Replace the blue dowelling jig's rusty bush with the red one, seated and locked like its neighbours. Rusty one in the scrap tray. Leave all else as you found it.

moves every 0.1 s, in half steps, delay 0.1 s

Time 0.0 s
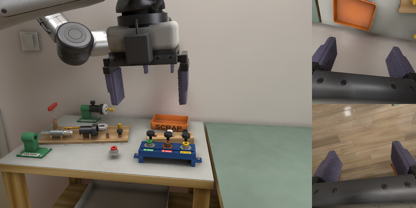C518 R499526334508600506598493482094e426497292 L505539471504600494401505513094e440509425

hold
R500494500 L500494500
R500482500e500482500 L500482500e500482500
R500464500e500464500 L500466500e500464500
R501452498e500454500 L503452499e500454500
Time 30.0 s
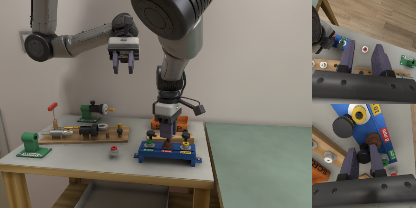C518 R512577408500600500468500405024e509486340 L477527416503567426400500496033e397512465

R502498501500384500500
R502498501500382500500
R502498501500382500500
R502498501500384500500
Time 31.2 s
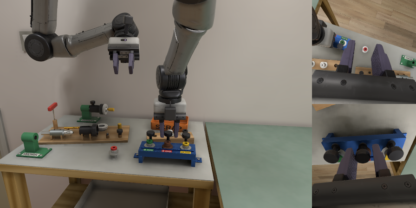C518 R512577408500600500600500499032e517472351 L477527416503567426400500496033e397512465

R497500501500504500500
R500500500500524500500
R500500500500552500500
R500502500500582500500
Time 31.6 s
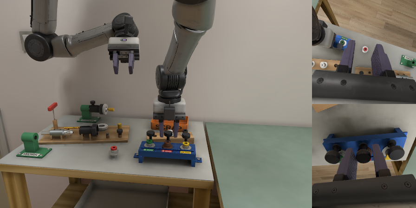C518 R512577408500600500600500492032e517473351 L477527416503567426400500496033e397512465

R498502499500602500500
R500500500500612500500e489522480
R500500500500616500500
R499500502500616500500
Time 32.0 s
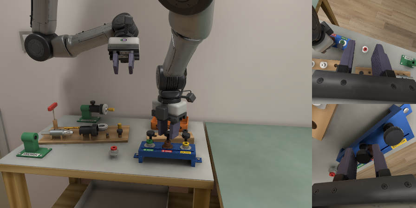C518 R512577408500600500572500430032e515477347 L477527416503567426400500496033e397512465

R498500499500614500500
R500500500498614499500
R502500501498616499500
R500500500500614500500e480526484
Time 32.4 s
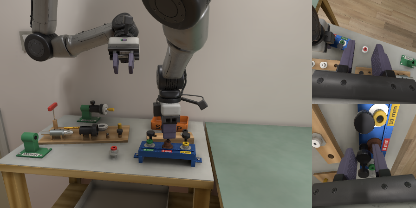C518 R512577409500600500486500401032e509485341 L477527416503567426400500496033e397512465

R500500500500614500500
R500500500500614500500
R498502499500616500500
R498502499500614500500
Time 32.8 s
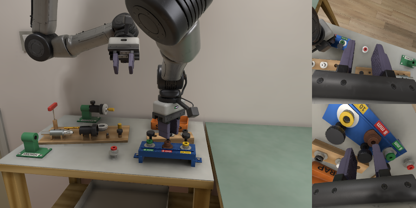C518 R512577409500600500423500436032e505489338 L477527416503567426400500496033e397512465

R500500500500614500500e472528491
R502500501500614500500
R502500501498616499500
R498500499498616499500
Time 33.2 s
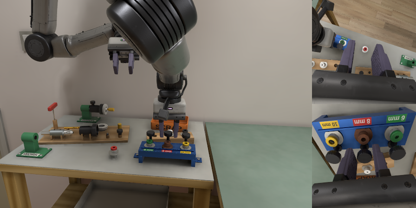C518 R512577408499600500401499514032e499495336 L477527416503567426400500496033e397512465

R497500501500614500500e463526497
R500500500500614500500
R502500501501614498500
R500502500500616500500
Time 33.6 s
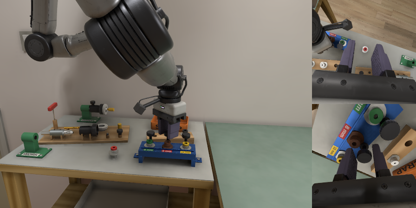C518 R512577408499600500444500583032e491501335 L477527416503567426400500496033e397512465

R498500499500614500500e458526508
R499500502498614499500
R502500501498614499500
R500500500500614500500e454522514
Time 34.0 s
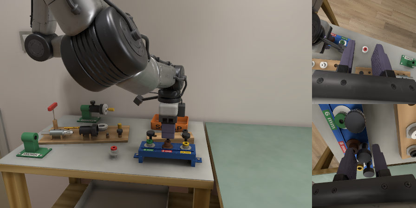C518 R512577408500600500524500597032e481507336 L477527416503567426400500496033e397512465

R500500500501614498500
R500500500499614497500
R499500502500612500500e454514524
R499500502500594500500
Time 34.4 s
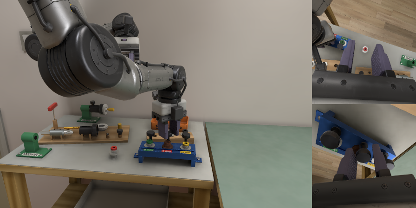C518 R512577408500600500588500547032e471512340 L477527416503567426400500496033e397512465

R501500498500570500500
R500500500500538500500
hold
hold
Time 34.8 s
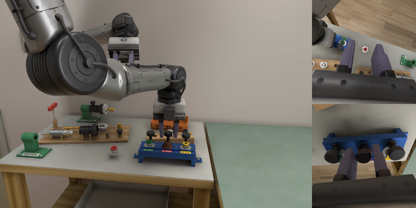C518 R512577408499600500600501496032e464513344 L477527416503567426400500496033e397512465

R500500500498500499485
hold
R500500500
hold
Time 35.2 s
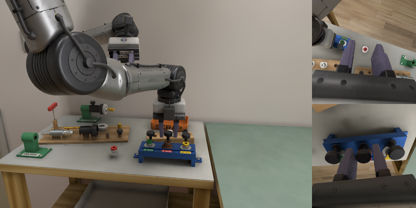C518 R512577409500600500600500495032e464513344 L477527416503567426400500496033e397512465

hold
hold
hold
hold
R503500499500476500490
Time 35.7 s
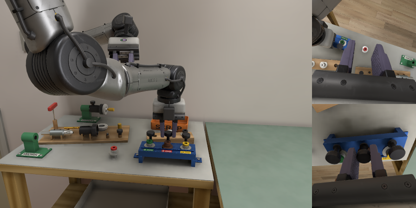C518 R511577408500600500600500495024e464513344 L477527416503567426400500496033e397512465

R503500499500448500500
R503500499500418500500e540490474
R503500499500396500500
R503500499500386500500
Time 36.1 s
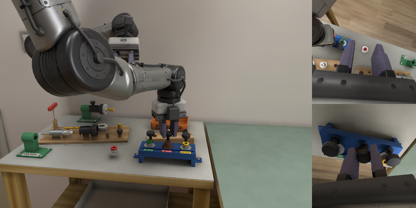C518 R511577408500600500593500538024e469512342 L477527416503567426400500496033e397512465

R503500499500384500500e552478478
R503500499500384500500
R503500499500384500500
R503500499500384500500
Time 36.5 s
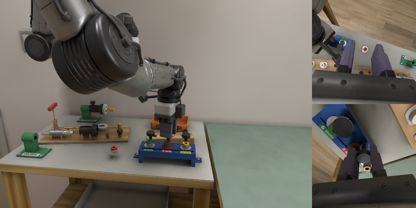C518 R511577408500600500524500597024e481507336 L477527416503567426400500496033e397512465

R503500499500384500500e550472491
R503500499500384500500
R503500499501384498500
R502500501501384498500
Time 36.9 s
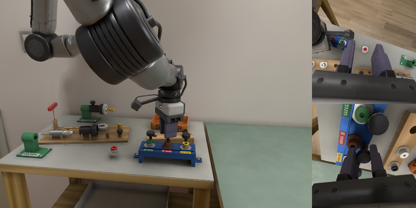C518 R511577408499600500453500588024e489503335 L477527416503567426400500496033e397512465

R502500501500384500500e545468502
R502500501500384500500
R502500501500382500500
R502498501500382500500
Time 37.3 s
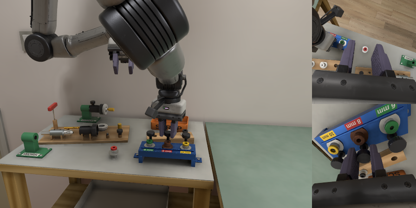C518 R512577408500600500403500524024e497497335 L477527416503567426400500496033e397512465

R502498501500384500500e536466511
R502498501500384500500
R502498501500384500500
R502498501500384500500
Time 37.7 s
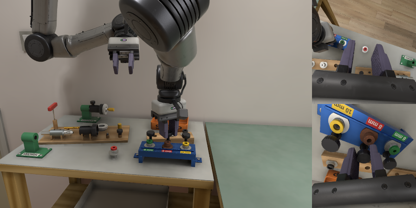C518 R512577408500600500423500436024e506489338 L477527416503567426400500496033e397512465

R502498501500384500500
R502496501500384500500e530464520
R502496501500384500500
R502496501500382500500
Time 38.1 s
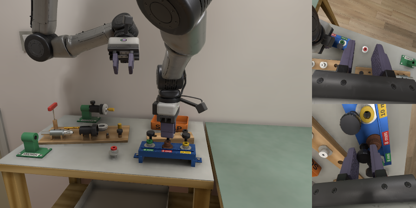C518 R512577408500600500485500401024e510484341 L477527416503567426400500496033e397512465

R500496500500382500500
R500496500500384500500
R500496500500384500500e521464526
R500494500500384500500
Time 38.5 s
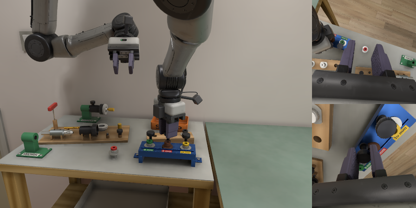C518 R512577408500600500564500423024e514479345 L477527416503567426400500496033e397512465

R502494501500388500500
R501494498500408500500
R501494498500432500500
R500500500500462500500
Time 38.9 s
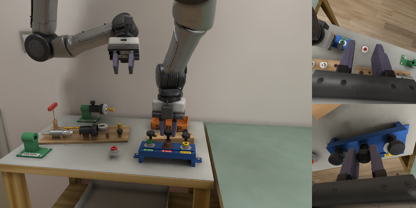C518 R512576408500600500599500486024e517473350 L477527416503567426400500496033e397512465

hold
R500500500
hold
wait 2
R500496500
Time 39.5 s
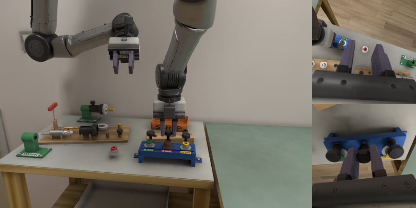C518 R512576408500600500600500497024e517472351 L477527416503567426400500496033e397513465

R500488500
R503474499
R508462496500504500500 L503500499
R520454489500512500500 L515500493
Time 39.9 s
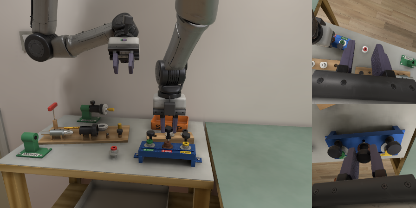C518 R512571408500600500600500496024e520468350 L477527416503567426400500496033e397513465

R531454483500518500500e523460474 L529504486500502500500
R547460474500526500500 L553512473500506500500
R557468467500532500500 L573522465500508500500
R563476461500536500500 L581542461498508499500
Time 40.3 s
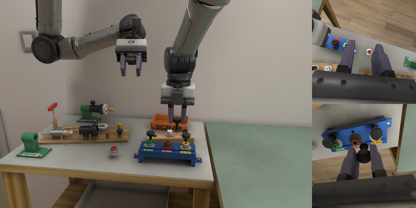C518 R519563404500600500598500481024e523462345 L485529412501567426400500499033e404514463

R565482462500536500500 L574560463498508499500
R564488464500536500500 L562578470500508500500
R567492463500536500500 L554588474500508500500
R567496459500534500500 L546596479500508500500
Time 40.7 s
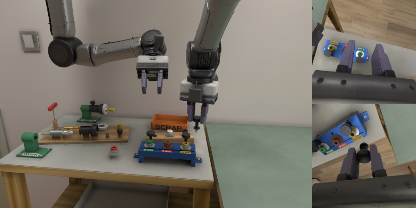C518 R535560395500600500588500453024e525459335 L501545404495566425400500506033e424517457

R566500461500534500500 L540600481500506500500
R565504462500536500500 L533598484500506500500
R565506462500536500500e500504490 L528592488500506500500
R564510464499534497500 L520570492501506498500
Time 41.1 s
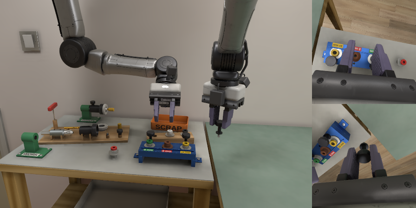C518 R547560388499600500575501434024e525460331 L508563401491565425401499511033e433517454

R558512469499530497500 L512544494
R540512477500522500500 L504520498
R525508485500514500500 L500508500500500500500
L502500501
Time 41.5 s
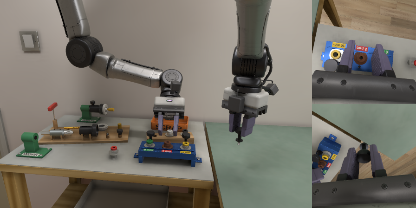C518 R558563382500600500560500420024e524463330 L510572400490566425401500513033e439516452

R503500499
hold
hold
L500510500
L500520500
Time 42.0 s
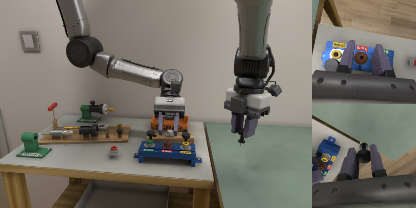C518 R559563382500600500560500420024e524463330 L511572400490566425401500513033e439516452

L500530500
L500534500
L500528500
L500518500
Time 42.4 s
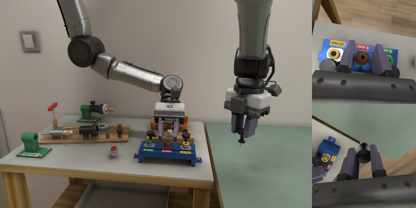C518 R559563382500600500560500420024e524463330 L511578400490565425401500513033e442516451

hold
hold
hold
L499500502500500500476
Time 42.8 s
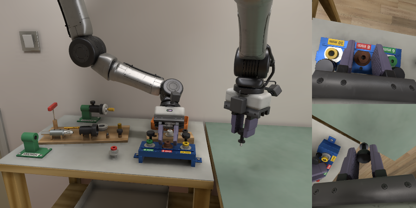C518 R559563382500600500560500420024e524463330 L511579400490566425401500513033e442516451

hold
hold
hold
hold
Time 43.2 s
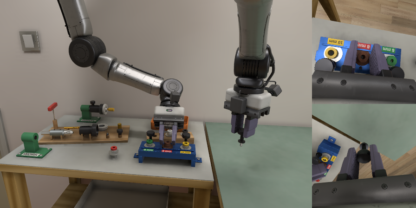C518 R559563382500600500560500420024e524463330 L510579400490565425401500513019e442516451

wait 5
L501496498
L501490498
L501480498
L502466501
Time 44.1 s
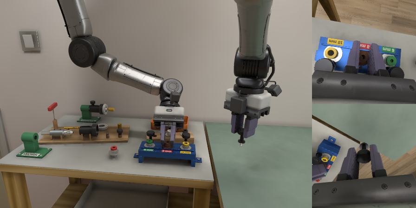C518 R558563382500600500560500420024e524463330 L510579400491566426401500513018e441516451

L503454502
L504450508497496501500
L506444523500486500500
L504462537502478501500
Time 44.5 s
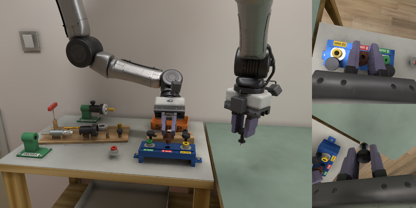C518 R559562382500600500560500420024e524463330 L511571401492566425401500511018e439516452

L507478546502470501500
L511488551500464500500
L509488557500462500500
L508488562503462499500
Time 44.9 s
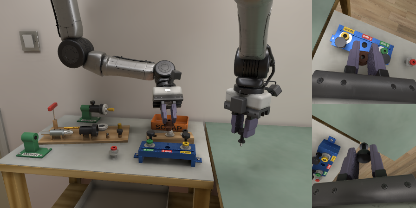C518 R559563382500600500560500420024e524463330 L513565411509566426401500488018e431517455

L510490563503462499500
L511494561502462501500
L510498563502462501500
L512500564502462501500
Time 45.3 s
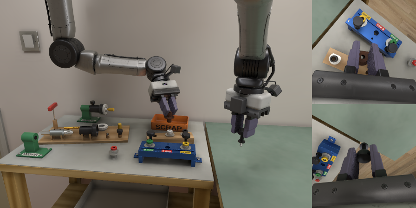C518 R559563382500600500560500420024e524463330 L515563426531567433409500458018e420517456

L510504563502462501500
L510506563502462501500
L509510565503462499500
L509512565503462499500
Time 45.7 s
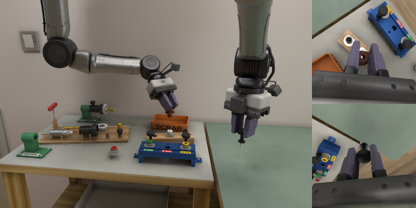C518 R559563382500600500560500420024e524463330 L517565440548568445425500434018e415517455

L508516562502462501500
L508520562501462503500
L507524561501462503500
L506526558502462501500
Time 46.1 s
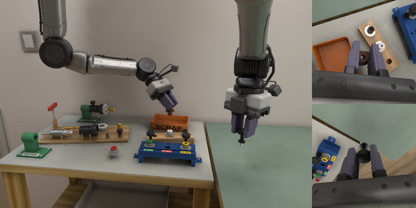C518 R559563382500600500560500420024e524463330 L519568451559569458443499418018e414517452

L507530553502464501500
L505530549503466502500
L505524538502474501500
L504516522500484500500
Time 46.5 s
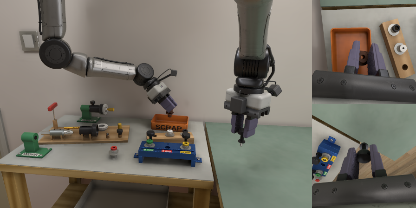C518 R559563382500600500560500420024e524463330 L520574462567570475465500406018e415517448

L502508511500492500500
hold
hold
hold
L500506500
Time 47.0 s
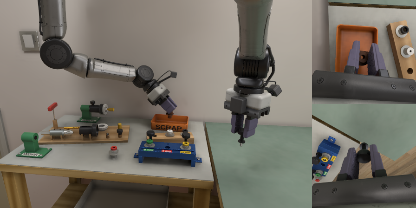C518 R559563382500600500560500420024e524463330 L520576465568570479470500405018e416517446

L500514500502500501500
L500528500
L501536498
L500536500
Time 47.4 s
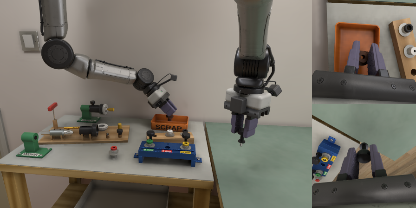C518 R559563382500600500560500420024e524463330 L520581464568571479470500405018e418517447

L499528502
L499518502
L500510500500500500516
hold
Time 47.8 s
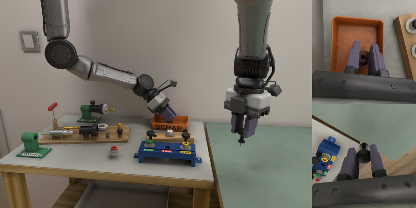C518 R559563382500600500560500420024e524463330 L520585464568571479470500405018e420518448

L500502500
hold
hold
hold
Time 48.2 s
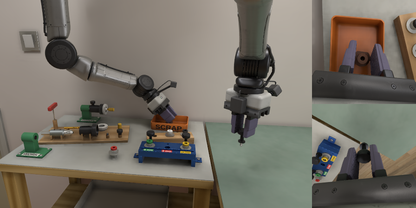C518 R559563382500600500560500420024e524463330 L520586464568571479470501405034e420518448

hold
hold
L499490497500502500500
L496478495499504502500
L483462479501512506500
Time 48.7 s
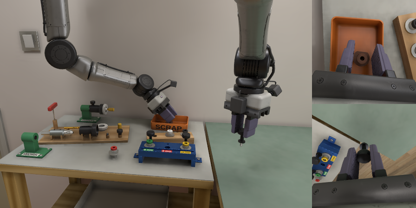C518 R559563382500600500560500420024e524463330 L520584464567571479469501405034e419518448

L468452461503524509500e460496499
L448456438507538515500e451494505
L433464425511548520500e448494508
L425476414512554521500e453492509
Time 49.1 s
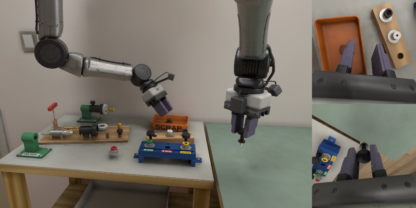C518 R559563382500600500560500420024e524463331 L510574452552579467446501416034e409516448

L423484411515558520500e459492513
L422492412519560518500e468492514
L423500415522562518500e475496515
L425506419524564514500
